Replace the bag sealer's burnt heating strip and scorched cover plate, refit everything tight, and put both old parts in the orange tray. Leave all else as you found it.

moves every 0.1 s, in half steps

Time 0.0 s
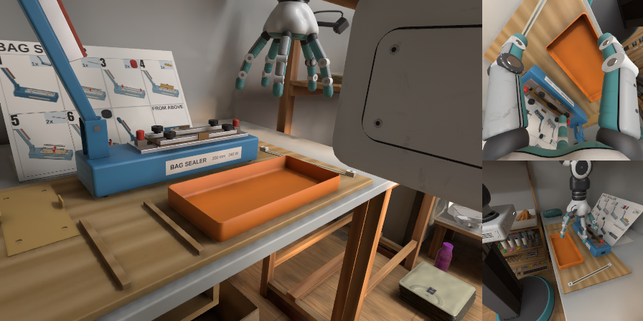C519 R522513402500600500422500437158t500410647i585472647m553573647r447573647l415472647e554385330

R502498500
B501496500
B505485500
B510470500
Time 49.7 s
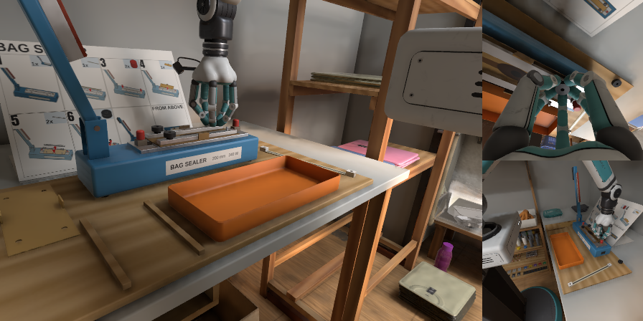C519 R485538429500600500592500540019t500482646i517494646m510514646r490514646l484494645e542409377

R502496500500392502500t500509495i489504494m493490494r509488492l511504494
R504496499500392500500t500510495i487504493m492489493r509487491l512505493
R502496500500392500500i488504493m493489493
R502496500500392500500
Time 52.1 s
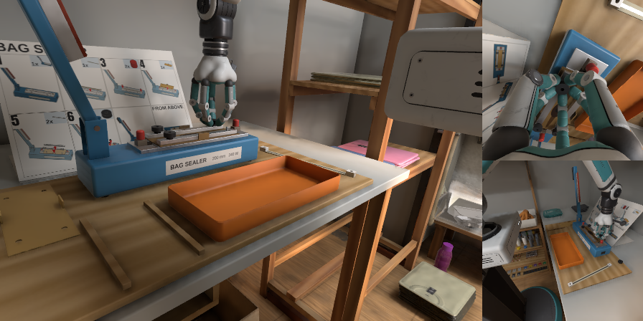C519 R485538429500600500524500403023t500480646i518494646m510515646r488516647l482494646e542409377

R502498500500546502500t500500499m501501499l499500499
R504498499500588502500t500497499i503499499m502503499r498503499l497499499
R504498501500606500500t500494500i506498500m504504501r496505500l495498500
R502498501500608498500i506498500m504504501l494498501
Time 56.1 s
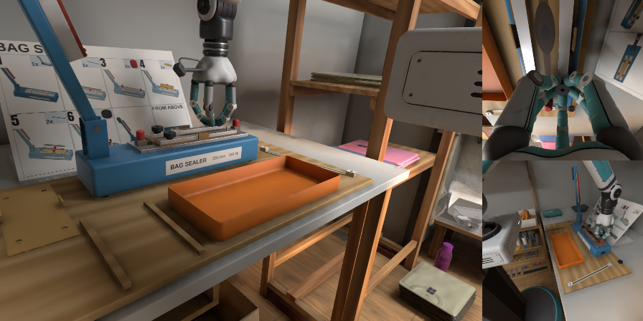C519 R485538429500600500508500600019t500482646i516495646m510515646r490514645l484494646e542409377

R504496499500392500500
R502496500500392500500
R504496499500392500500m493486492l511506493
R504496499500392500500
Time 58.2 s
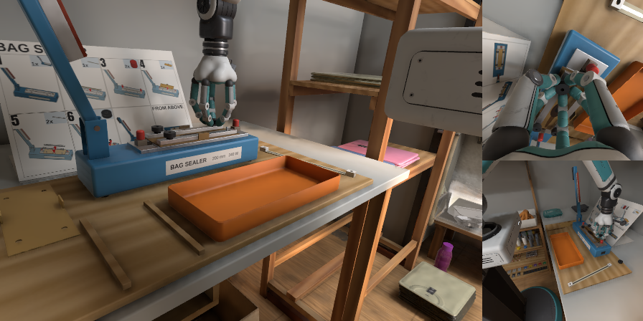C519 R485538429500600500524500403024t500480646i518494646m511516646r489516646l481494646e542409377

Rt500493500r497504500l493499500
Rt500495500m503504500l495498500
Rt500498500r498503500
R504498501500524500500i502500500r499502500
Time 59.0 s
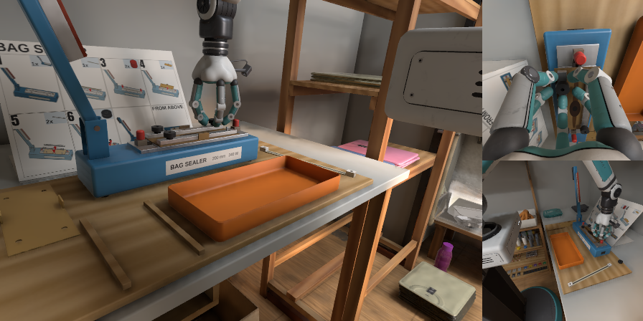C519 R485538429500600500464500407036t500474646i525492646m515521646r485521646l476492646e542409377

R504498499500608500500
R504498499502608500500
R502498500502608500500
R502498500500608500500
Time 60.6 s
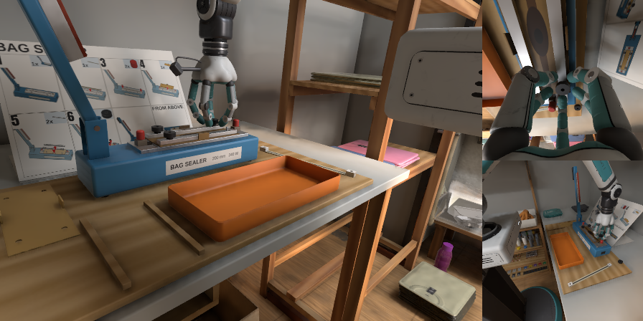C519 R485538429501600500540500592036t500474646i525492646m515521646r484522647l476492646e542409377

R502498500500608500500
R502498500502608500500
R504498499502606500500t500502500i498500500m498498500r502497500l502501500
R504498499500606502500t500506500i494501500m496495500r504494500l506502500
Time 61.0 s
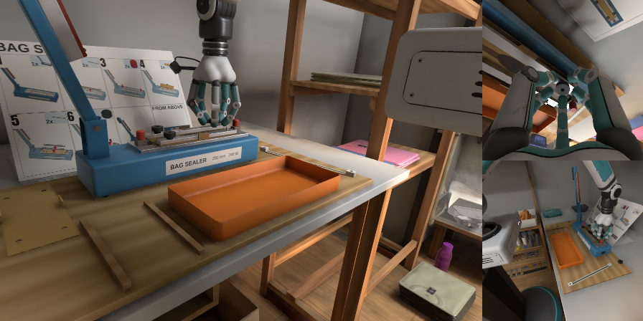C519 R485538429501600500593500536036t500474646i525492646m515521646r485521647l476492646e542409377

R502498500500592502500t500509500i491503500m494493500r503496500l509503500
R502496500500552500500t500504500i496501500m497496500r503495500l504501500
R502496500500498500500t500504500i495502500m497496500r503495500l505502500
R504498499500444500500t500502499i497501498m498497498r503496498l503501498
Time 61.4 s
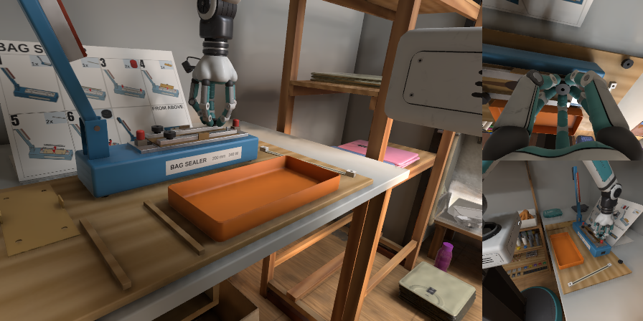C519 R485538429500600500600500498023t500480647i519494647m511516647r488516647l482494647e542409377

R504498499500408500500t500504497i493502496m496494496r504495496l506502496
R502498500500394500500t500505497i493502496m496494496r505495496l507502496
R502496500500392500500t500506497i491502496m496493496r505494496l507503496
R502496500500390500500t500507497i491503495m495492495r506493495l509503496
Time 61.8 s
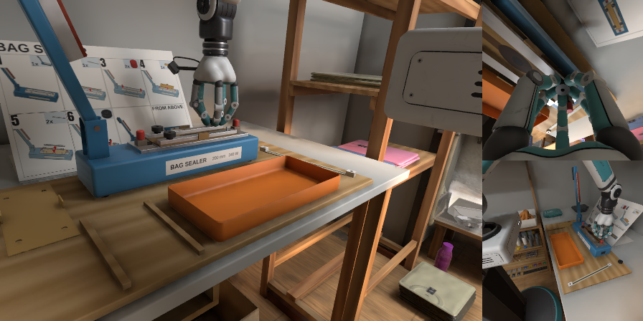C519 R485538429500600500576500565020t500481646i517494646m510515646r489514646l484494646e542409377

R502496500500390502500t500508496i489503494m494489494r508491494l511504494
R504496499498392500500t500509495i487504492m493488492r509490492l512504493
R504496499500392500500i488503493
R502496500500392500500r508490493
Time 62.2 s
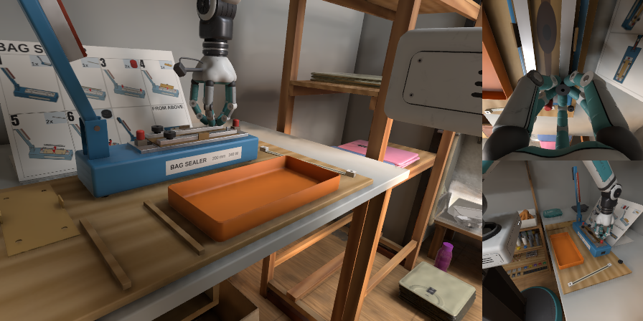C519 R485538429500600500506500600019t500482645i517494645m510514645r489514645l484495645e542409377

R502496500500392500500
R502496500500392500500
R504496499500392500500
R504496499498392500500
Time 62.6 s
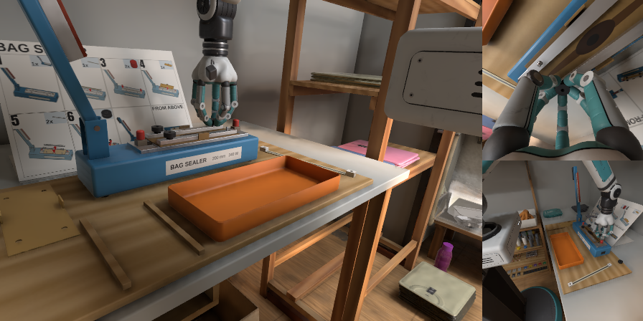C519 R485538429500600500433500574019t500482645i517494645m510514645r489514645l484495645e542409377

R504496499498392500500
R504496499500392500500
R504496499500392500500
R504496499500392500500
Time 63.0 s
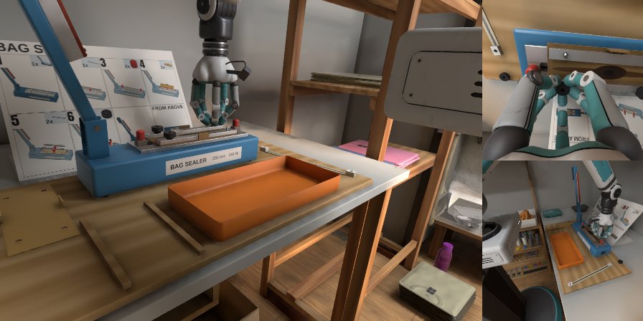C519 R485538429500600500400500504019t500482645i517494645m510514645r489514646l484495645e542409377

R504496499500392500500
R504496499500392500500
R504496499500392500500
R504496499500392500500
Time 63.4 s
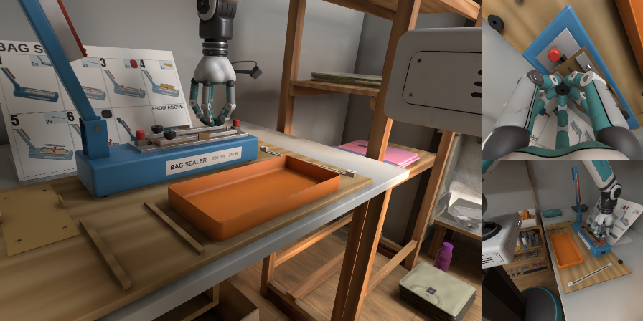C519 R485538429500600500427500431019t500482645i517494645m509514645r489514646l484495645e542409377

R504496499500392500500
R504496499500392500500t500506497i492503496m496492496r505493496l508503496
R504496499500392500500t500501499i498501499m499498499r501498499l502501499
R504496499500402500500t500499500i501500500m500501500r500501500l499500500
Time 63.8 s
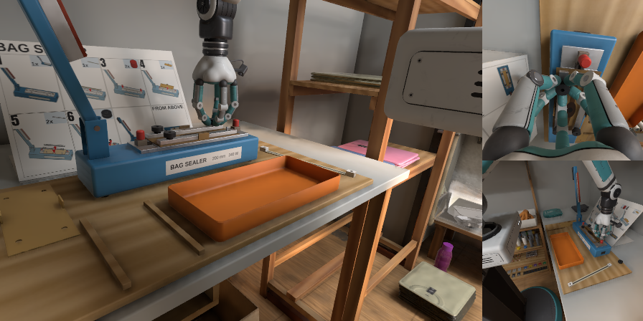C519 R485538429500600500498500400020t500482646i517494646m510515646r489514646l483495646e542408377

R504496499500440500500m501501500r500501500
R504496499500490500500i501500500
R502496500500546500500t500499500i501499500m501500500r500501500l499500500
R502498500500588500500t500497500i503499500m502503500r498503500l497499500
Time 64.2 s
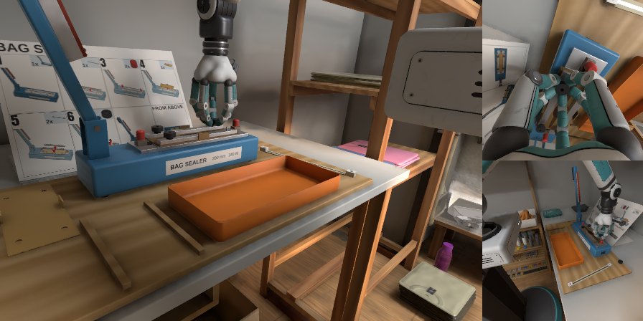C519 R485538429500600500510500400023t500480646i518494646m510516646r488516646l481494646e542408377

R502498500500606502500t500496499i504499499r497504499l496499499
R502498501500608502500t500497500i503499500m502503500r498503500
R504498501500608500500t500498500i503499500m502502500l497499500
R504498499500608500500t500498501i502499501m503502501r499502501
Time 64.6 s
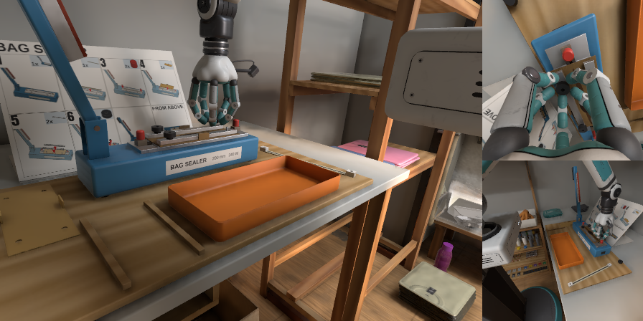C519 R485538429500600500437500423031t500476646i522493645m512519646r486519646l478493645e542408377

R502498500500608500500i502499501l498499501
R502498500500608500500i502500501m502502501
R502498500500608500500
R502498500500608500500t500499500
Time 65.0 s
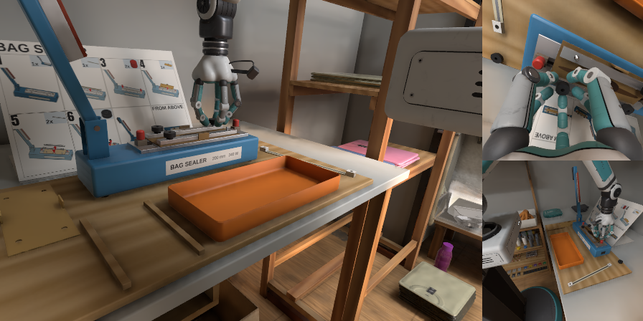C519 R485538429500600500400500491034t500475646i524492646m515521647r485520646l476492646e542408377

R502498500500608500500
R504498499500608500500
R504498499500608502500
R504498499500608502500
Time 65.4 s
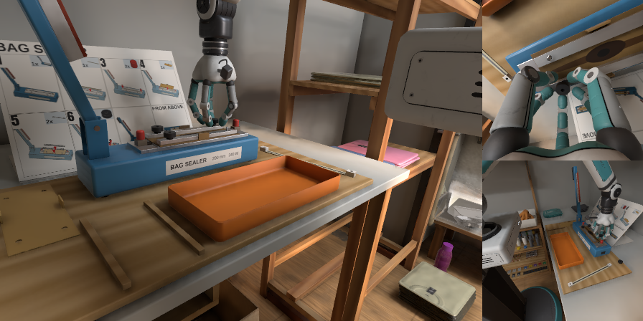C519 R485538429500600500424500565035t500474646i524492646m515521647r485520646l476492646e542408377

R502498501500608500500
R502498501500608500500
R502498500500606500500
R504498499500608500500
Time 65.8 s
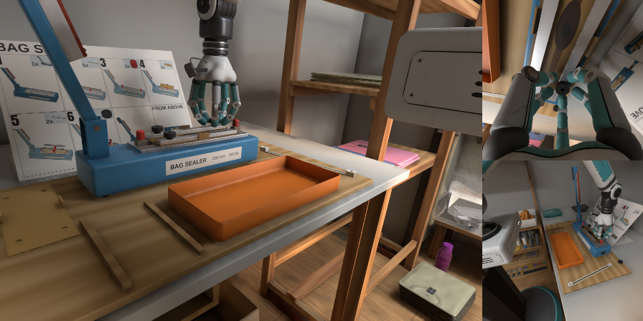C519 R485538429500600500493500600035t500474646i524492646m515521647r485520646l476492646e542409377

R504496499500608500500
R504498499500608500500
R502498500500608500500
R502498500500608500500
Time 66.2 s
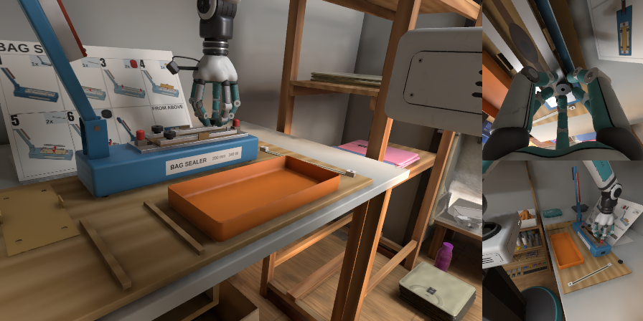C519 R485538429500600499567500574035t500474646i524492646m515521647r485520646l476492646e542409377

R502498500500608500500
R504498499502608500500
R504498499502608500500t500501500i499500500m499498499r501499500
R502498500500608502500t500504500i496501500m497496499r503496500l504501500
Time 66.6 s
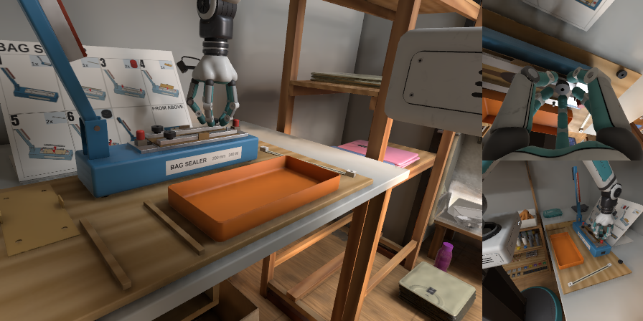C519 R485538429500600500600500504035t500474646i524492646m515521647r485520646l476492646e542408377

R502498500500604502500t500507500m497496500l507502500
R504498499500572500500t500504500i495501500r503496500l504501500
Rt500504500i495501500m498497500r503496500l504501500
R502496500500506500500t500500501i495501500m497496500r503496500l504501500
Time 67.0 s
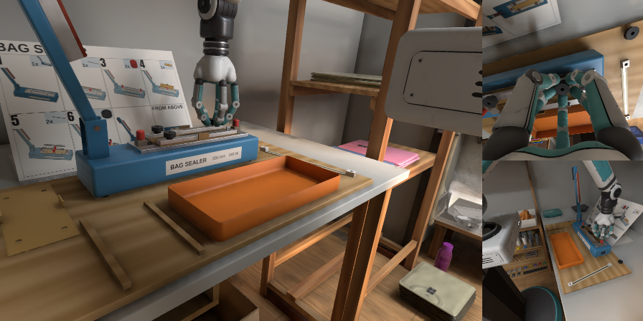C519 R485538429500600500589500454025t500479646i519493647m512517647r488516647l481494646e542408377

Rt500501499i499501499m499499499r501499499l501500499
Rt500504497i494502496m496495496r503495496l506502496
R502498501500496500500t500509495i489504493m493491493r507491493l511504493
R502498501500464500500t500510495i486505492m492489493r508489492l513504493
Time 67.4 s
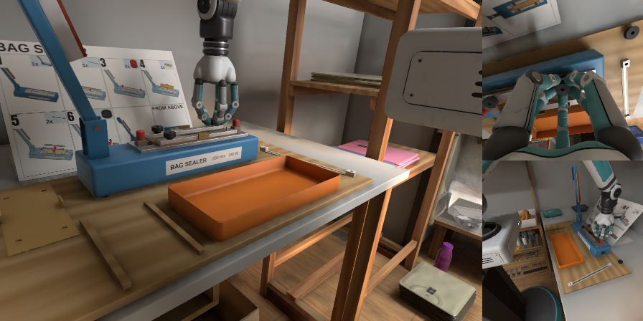C519 R485538429500600500589500454020t500481645i517494646m510515645r490514645l483494645e542409377

R502496500500422500500i488504493
R504496499500398500500t500508496
R504496499500394502500m495489494l511505494
R502496500500394502500l511506494
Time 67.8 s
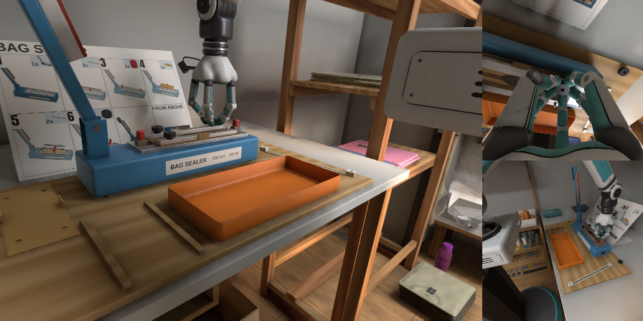C519 R485538429500600500598500518019t500482645i517495645m509515645r490513645l484494645e542408377

R502496500500394500500
R502496500500392500500
R502496500500392500500
R502496500500394500500i488502493m495488493
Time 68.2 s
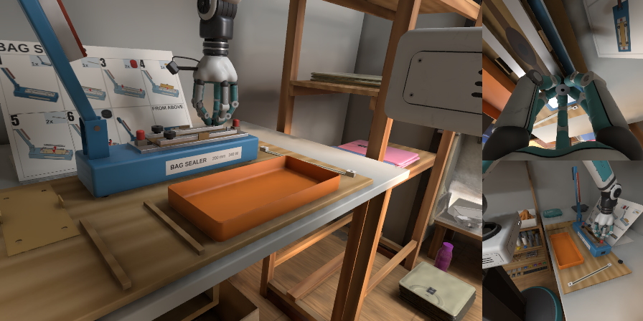C519 R485538429500600500556500583019t500482645i517495645m509515645r490514645l484494645e542408377

R502496500500394500500
R502496500498392500500
R502496500498392500500
R504496499500392500500
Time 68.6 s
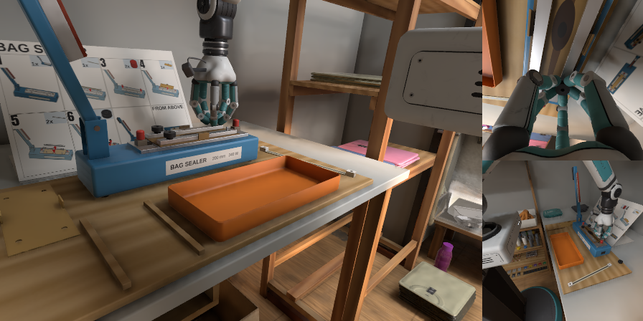C519 R485538430500600500481500598019t500482645i517494645m510514645r490514645l484495645e542409377

R504496499500394500500
R504496499500394500500
R504496499500392500500
R503496497500392500500
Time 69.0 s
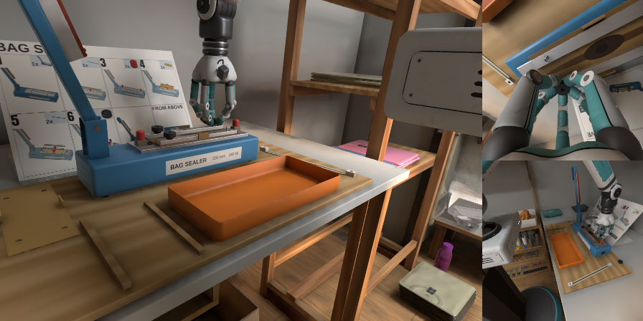C519 R485538430500600500417500556019t500482645i517494645m510514645r491514645l484495645e542408377

R503496497500394500500
R504496499498394500500
R504496499498392500500
R504496499500392500500
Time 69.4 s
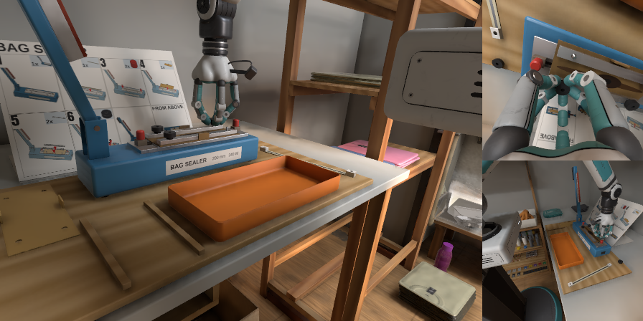C519 R485538429500600500402500480019t500482645i517494645m510514645r490514645l484495645e542409377

R504496499500394500500
R504496499500394500500
R504496499500392500500
R504496499500392500500
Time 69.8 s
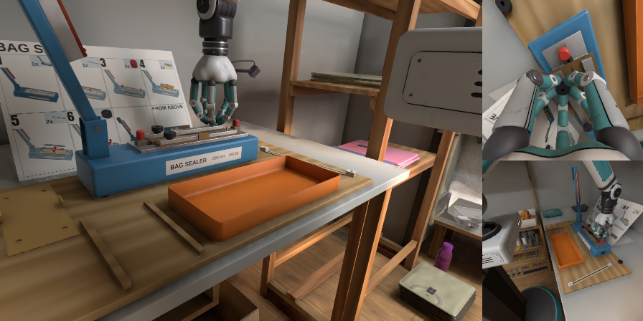C519 R485538429500600500445500416019t500482645i517494645m510514645r491514645l484495645e542408377

R504498499500394500500i488504494r506490494l511505493
R504498499500394500500
R504498499500392500500
R504498499500392500500
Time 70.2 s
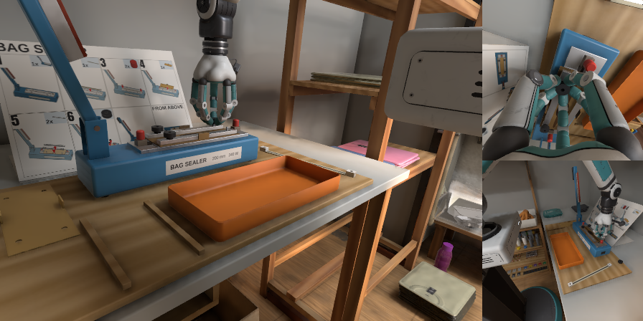C519 R485538429500600500521500402019t500482645i517494645m510514645r491514645l484495645e542408377

R504498501498414500500
R504498501498454500500
hold
hold
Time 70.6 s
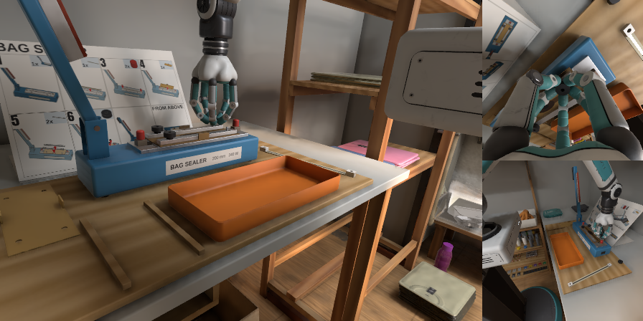C519 R485538429500600500558499418019t500482645i517494645m510514645r491514645l484495645e542408377

R502490500500504502500
R504478499500508502500
R505464503500522500500i488505493r505490495l512504494
R510456506500542500500
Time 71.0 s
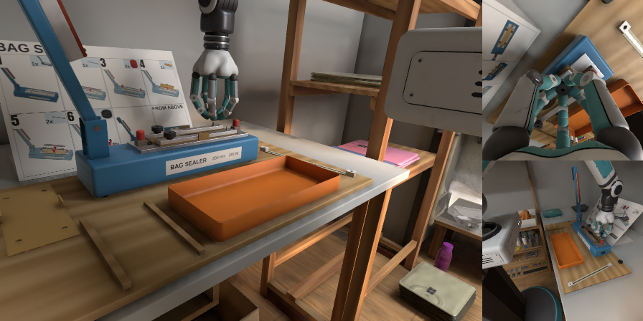C519 R485534430500600500551500414019t500482645i517494646m510514645r491514645l484495645e544406376

R518458514500568500500
R530470523500588500500
R543492535500600498500
R552508543500604498500
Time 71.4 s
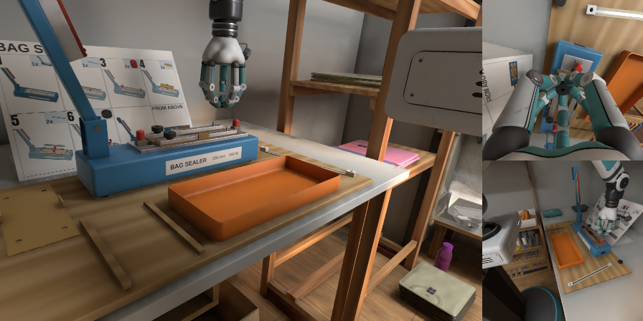C519 R491528434500600500493500400019t500482645i517494646m510514645r491514645l484495645e548404376

R557520550500608500500
R562524551502608500500
R564524550502608500500
R562524551500608500500
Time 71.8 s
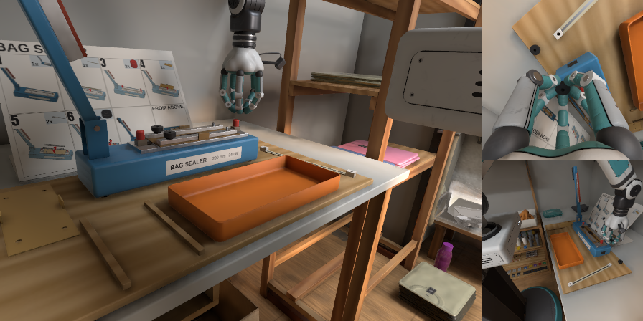C519 R503533445500600500424500435019t500482645i517494646m510514645r491514645l484495645e552406383

R560524553500608500500
R560524551500608500500
R559526549502608500500
R556530546502608500500
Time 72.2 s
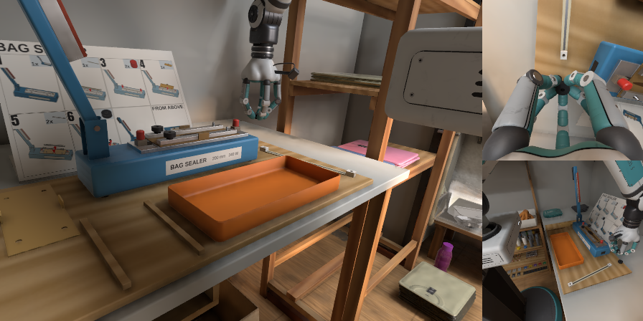C519 R515539457500600500400500509019t500482645i517494646m510514645r491514645l484495645e556410390

R546538538500608500500i488505493m494490494r505490494l512504493
R536548528500604500500
R520556516502590500500
R512560505502574500500
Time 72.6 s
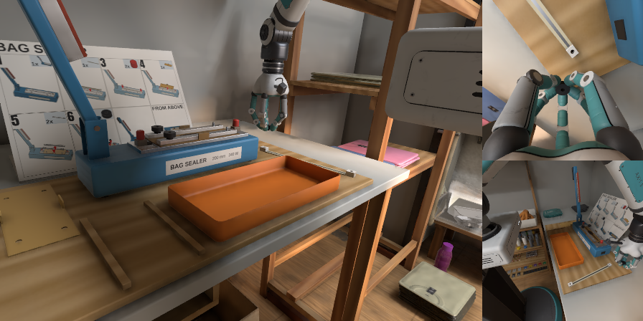C519 R523549463500600500433500574019t500482645i517495646m510514645r490514645l484494645e557417397

R504552501500548500500
R502540500500526500500
R501526498500512500500
R501514498t500506497i491503495m496492496r504492496l509504495
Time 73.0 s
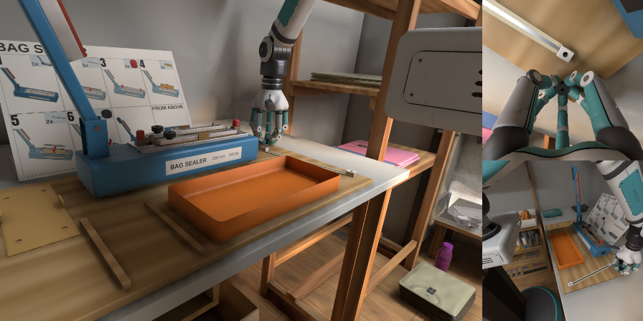C519 R523559464500600499454501589019t500482645i517495646m510514645r490514645l484494645e556423400

R502506500t500502499i497501499m499497499r501497499l503501499
Rt500499500i501500500m500501500r500501500l499500500
hold
R501498498m500500499r499501499
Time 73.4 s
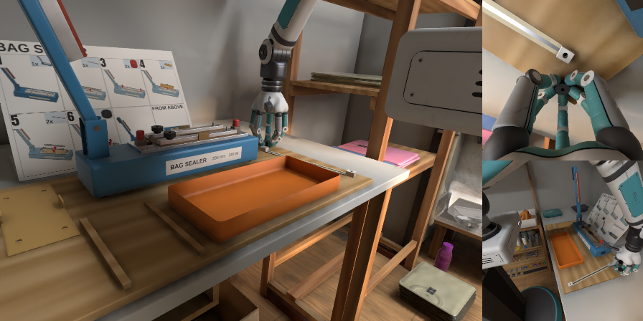C519 R523560464500600499454501589022t500480646i519494646m511516646r490515646l483494646e556424401

Rt500499500i501500500m501500500l499500500
Rt500497500i503499500m502502500r498502500l497499500
Rt500495500i504498500m503503500r498503500l496498500
Rt500497500r498503501l496499500
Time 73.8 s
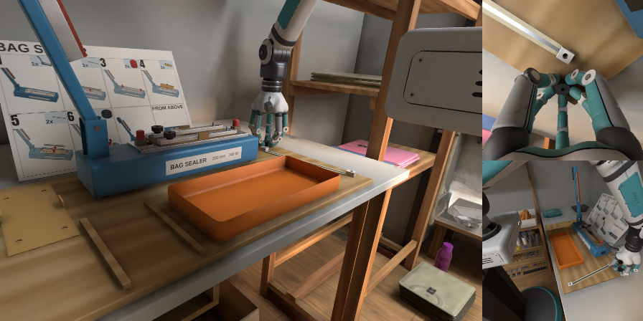C519 R523560464500600499454501589027t500477646i521494646m512517645r488517645l481493646e556424400

Rt500498500i503499500m502503500r497503500l496499500
Rt500499501m502502501r498503501l497499501
Ri502500501m502502501r498502501l497499501
Rt500499501r499502501
Rt500499500
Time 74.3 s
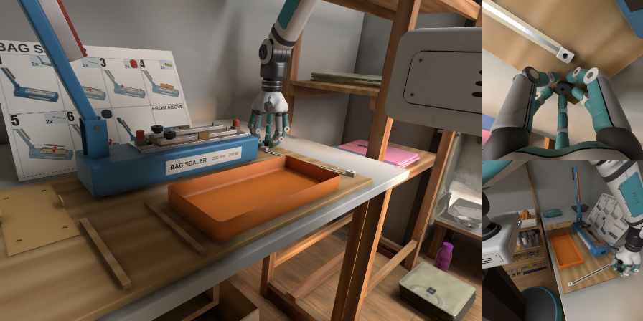C519 R523560464500600499454501589035t500474647i524493647m515521646r485521646l476492646e556424400

Ri501499500r499501500
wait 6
R500498498
hold
hold
hold
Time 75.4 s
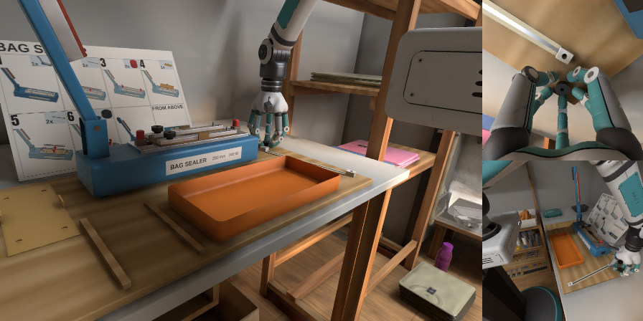C519 R523560464500600499454501589036t500474646i525492646m515521646r485521646l476492646e556424400

R502490500502500501500
R502478500502502501500
R502456500500512500500
R501436498500522500500
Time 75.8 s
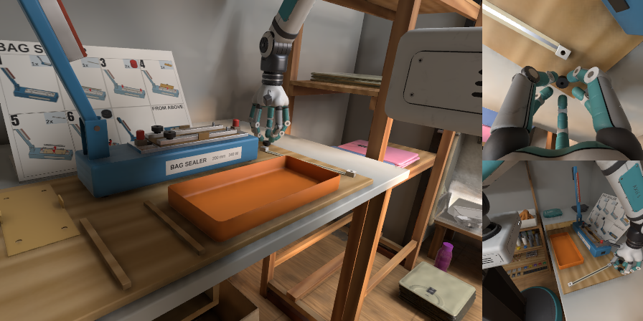C519 R523553464500600500459500591036t500474646i525492646m515521646r485521646l476492646e557421399

R501414496500538500500
R496402493500550500500
R485410479500560500500
R471430464500564500500
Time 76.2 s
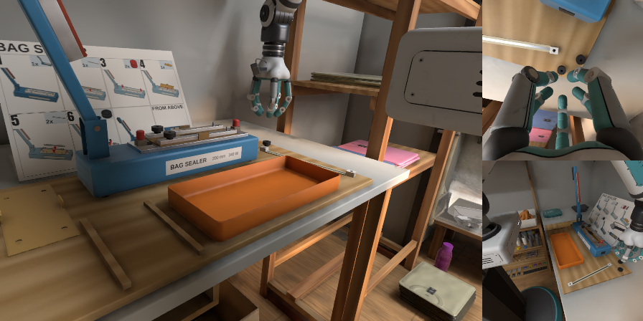C519 R520535461500600501496499600036t500474646i525492646m515521646r485521646l476492646e559409391

R453456443498566500500
R439474426498568500500
R432486416500568500500
R429492412500568500500
